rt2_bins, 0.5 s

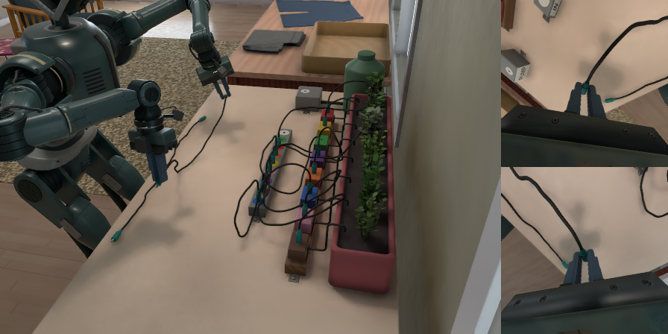R 396 -283 145, 11 -16 -98, 95 -26 15, 12. L 419 226 142, 21 27 -94, -86 -41 -31, 12. Base. Camera 846 -1152 780, -21 81 -54, 97 23 -3

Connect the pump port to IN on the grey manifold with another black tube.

0 169 212 140 174 109 104 254 170 173 147 87 91 175 255 128 128 128
